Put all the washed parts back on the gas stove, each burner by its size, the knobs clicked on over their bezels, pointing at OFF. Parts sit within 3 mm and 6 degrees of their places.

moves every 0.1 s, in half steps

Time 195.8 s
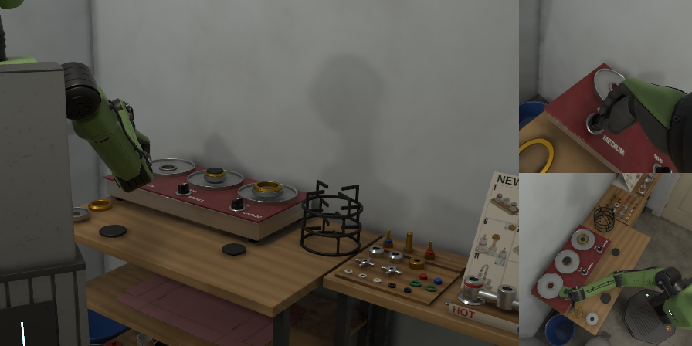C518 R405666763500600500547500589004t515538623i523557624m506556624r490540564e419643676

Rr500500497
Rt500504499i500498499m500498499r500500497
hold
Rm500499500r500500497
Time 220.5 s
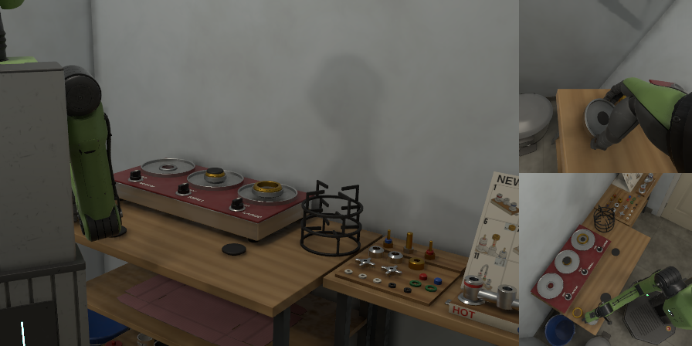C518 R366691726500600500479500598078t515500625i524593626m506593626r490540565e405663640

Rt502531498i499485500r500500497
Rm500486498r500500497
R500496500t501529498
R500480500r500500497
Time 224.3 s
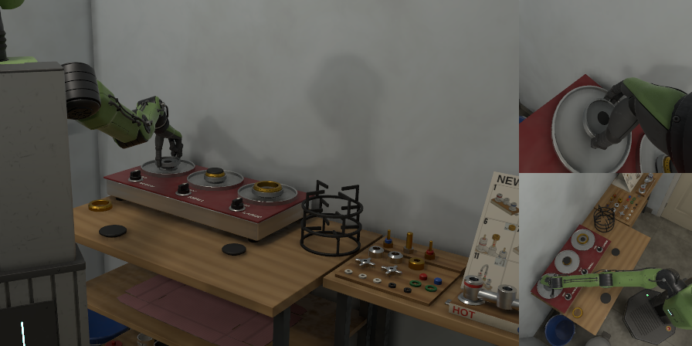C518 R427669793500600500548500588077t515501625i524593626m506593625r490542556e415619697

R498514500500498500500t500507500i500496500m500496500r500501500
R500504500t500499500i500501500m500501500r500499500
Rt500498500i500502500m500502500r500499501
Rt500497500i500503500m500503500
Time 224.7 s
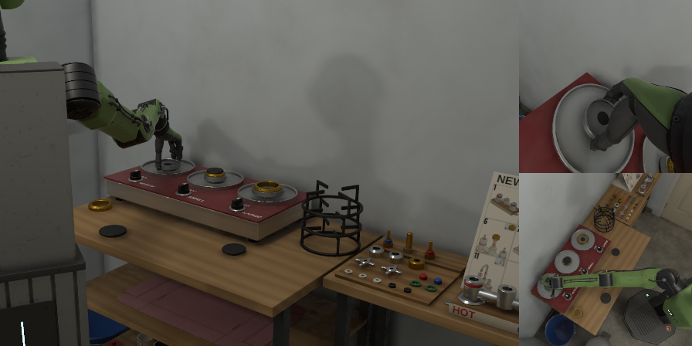C518 R427671793500600500548500588082t515498624i524595625m506595625r490542557e414619697

Rt500497500i500504500m500504500
Rt500496500i500504500m500505500r500499504
Rt500497500r500499505
Rt500498500i499501500r500499506
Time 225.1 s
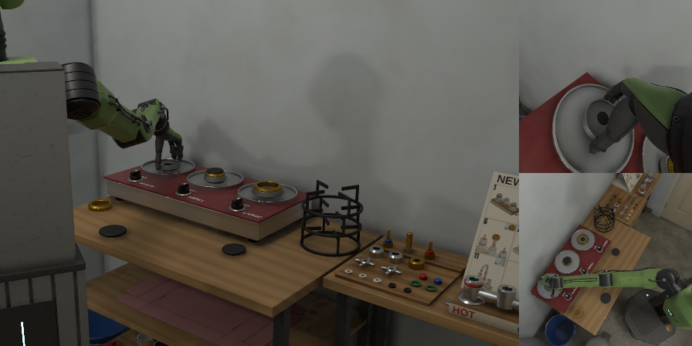C518 R427671793500600500548500588091t515494624i524599625m507600625r490541560e414619697

R498496500r500499505
R498482500
R498464498500502500500r500500502
R489448491498502498500
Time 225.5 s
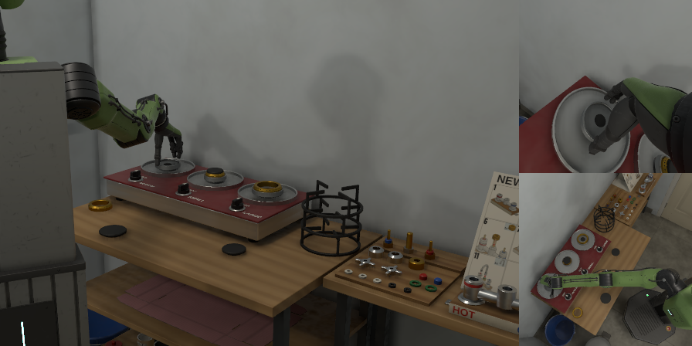C518 R426666793500600500549500587092t515493624i523600625m507601625r490540565e415619697

R474446478t500501500r500500501
R452460462496496496500t500508502i500496501m500496500r500500499
R436480446496492496500t500502500i500498500m500498500r500500501
R426494437498486496500t500510501i500495501m500495500r500500499
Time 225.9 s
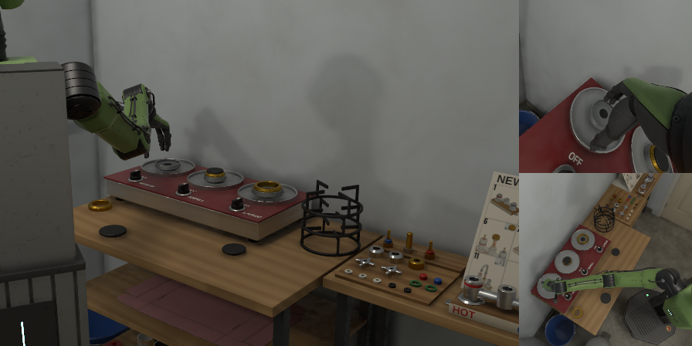C518 R416659784503600498545500589085t515498625i523597626m507598625r490540566e415626693

R421500431498482496500t501519501i500491501m500491500r500500497
R419502430498478496500t500496499i500502499m500501500r500500501
R419502428498476496500r500500502
R417504428500472498500
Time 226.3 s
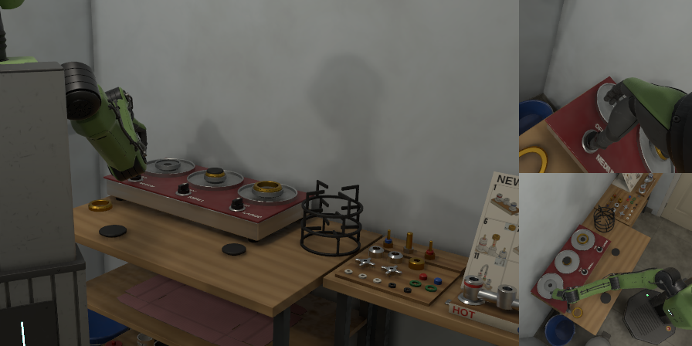C518 R400659769506600499530500595085t515498625i523597625m507598625r490540566e414637683

R417504428500470498500
R419512428498466498500
R423522431498466498500
R432548440498468498500
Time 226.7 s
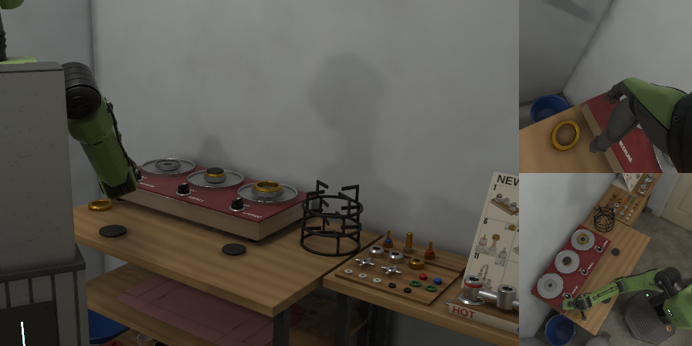C518 R386661757508600500510499599088t515496624i523598625m507598625r490540566e409647674

R447570455500472500500
R467582473500482500500
R485578489500490500500
R496560496498494500500
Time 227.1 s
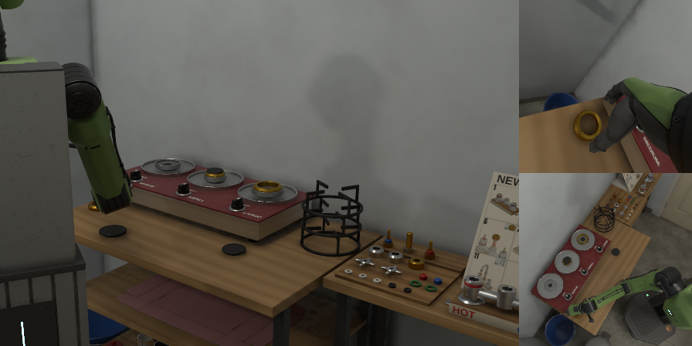C518 R379678750508600501495500600088t515496624i523598625m507598625r490540566e407654664

R498542498
R498520500
hold
hold
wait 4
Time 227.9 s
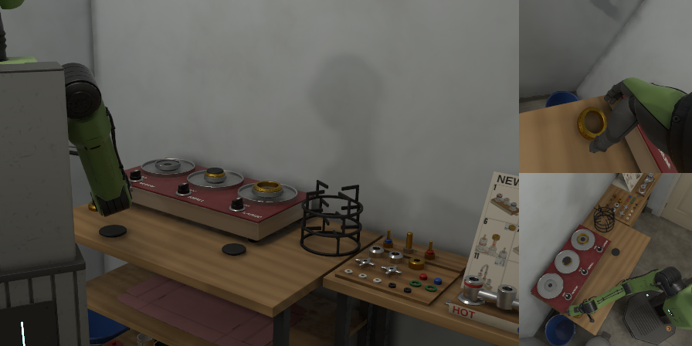C518 R378681750508600500494500600088t515496624i523598625m507598625r490540566e407655662

R500514500502498500500
R500528500
R500542500500498500500
R500544500500496500500
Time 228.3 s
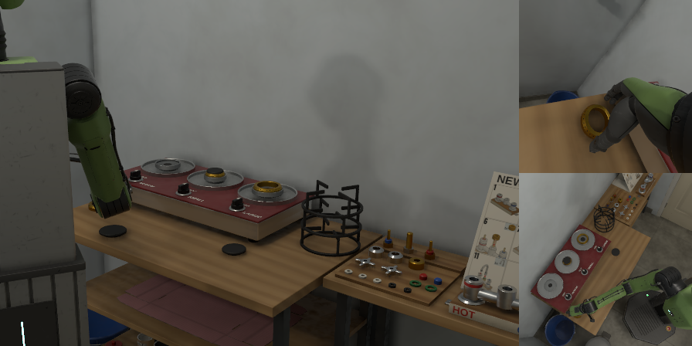C518 R379686750508600501493500600088t515496624i523598625m507598625r490540566e407655661

R500538500
R500528500500498500500t500504500i500494500m500496500
R500516500t500505500i500493500m500495500
R500508500t500505500i500494500m500495500
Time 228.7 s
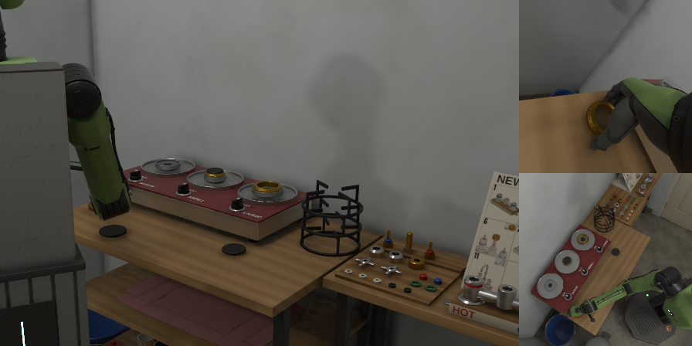C518 R378693750508600501491500600079t515500624i523593625m506594625r490540566e407656659

Rt500504500i500493500m500495500
Rt500505500i500498501m500495500
R500500498m500495500
Rt500504500m500495500
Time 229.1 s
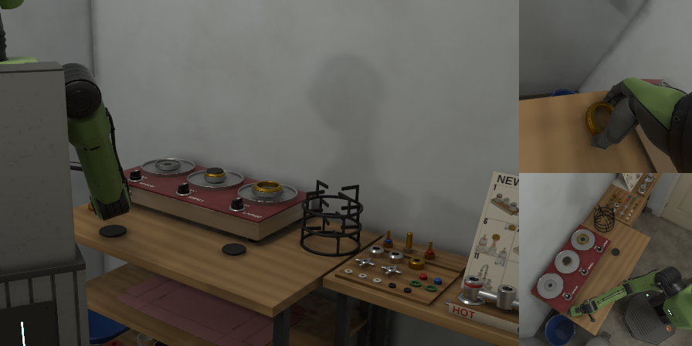C518 R378693750507600501491500600072t515504624i523591626m506590625r490540566e407656659

Rt500505500i500496500m500498500r500500499
Rt500514500i500491500m500493499r500500497
Rt501524499i500486500m500489499
Rt501525498m500488498r500500497
Ri499486499m500486498r500500497
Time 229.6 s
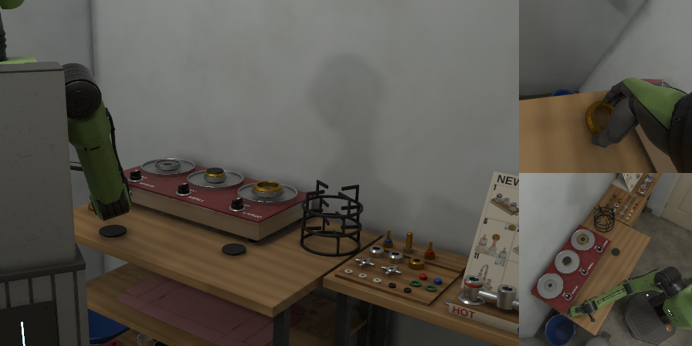C518 R379693750507600501491499600068t515506625i524589626m506589625r490540563e407656659

Rr500500497
Rr500500497
Rt501524498r500501497
R500498500
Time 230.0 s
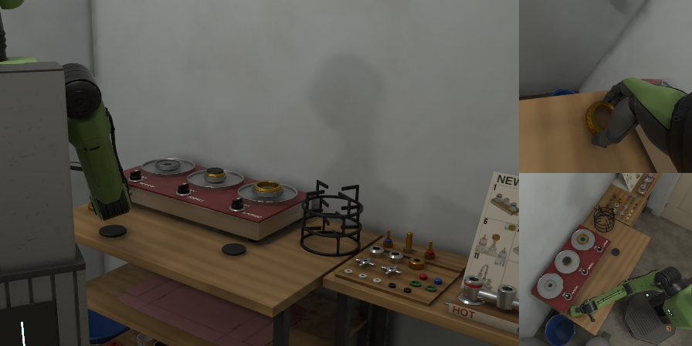C518 R379693750508600501491500600068t515506625i524588625m507589625r490541559e407656659

R500482500r500501498
R500460500500502500500
R498432502502504500500
R500414502500506500500t501525498i499487500r500501499
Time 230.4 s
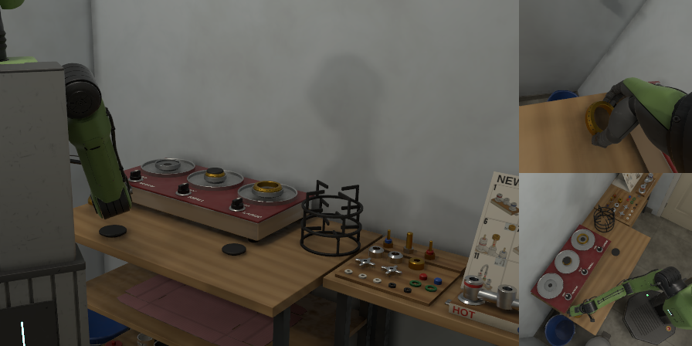C518 R379686750508600501493500600068t515506625i524588625m507588625r490542557e408655661

R503400506500510500500
R511398513500512500500
R531412531500518498500
R551432549500524498500
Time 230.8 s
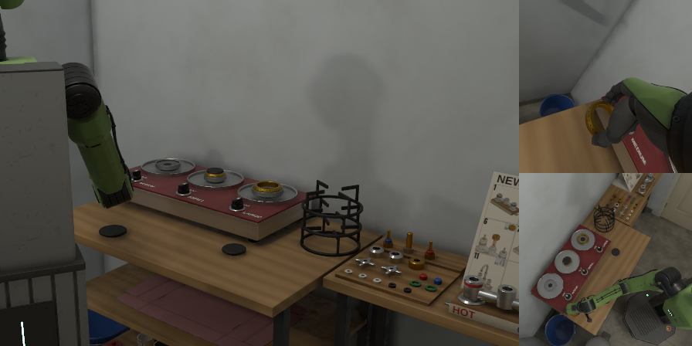C518 R382666753508600501502499600068t515506625i524588625m507588625r490543556e408650670

R566458564500528498500
R575478571500528498500
R579492573500526498500
R579496573500524498500
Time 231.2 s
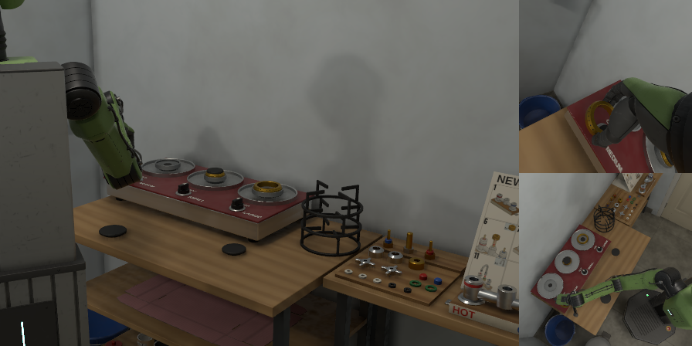C518 R394660765509600498519500598068t515506625i524588625m507588625r490543556e412641681

R582496574500522500500
R581496572500520500500
R581496570500516500500
R577496567502512500500
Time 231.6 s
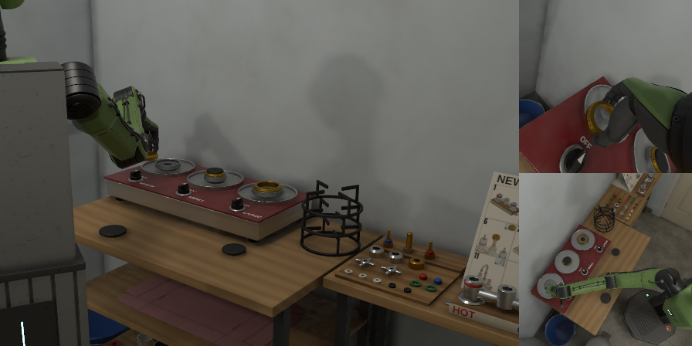C518 R413660782508600495535502594068t515506625i524588625m507588625r490543556e414629691

R568496558502508502500
R557496545
R539496530504500500500
R524498518
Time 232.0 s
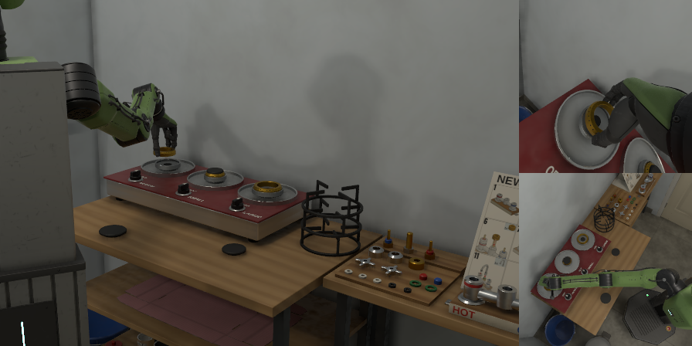C518 R425659792507600496539501592068t515506625i524588625m507588625r490543556e414617698

R513498509
R504498504502500500500
hold
hold
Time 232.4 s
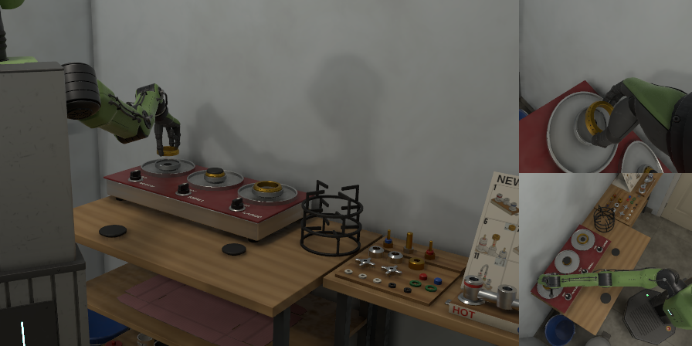C518 R427659793507600497539500592068t515506625i524588625m507588625r490543556e415616698

hold
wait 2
R498510498
R498522496
R498530496
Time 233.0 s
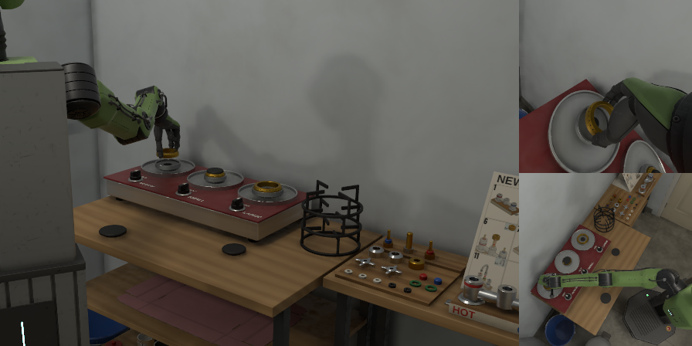C518 R426662793507600497539500592068t515506625i524588625m507588625r490543556e415617698

R498528498
R500524500498500500500
R500516500t501519499i499490500m500490499
R500508500500500500500t500506500i500497500m500497500
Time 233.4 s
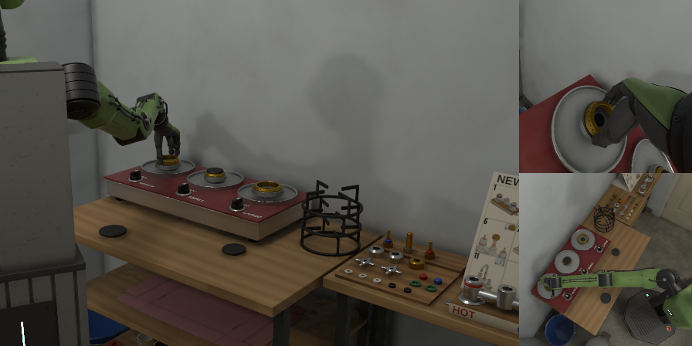C518 R426667793507600496538501592068t515506625i524588625m507588625r490543556e414617698

Rt500499500i500501500m500501500
R500502500t500498500i500502500m500502500
Rt500498500i500503500m500504500
Rt500497500i500504500m500505500
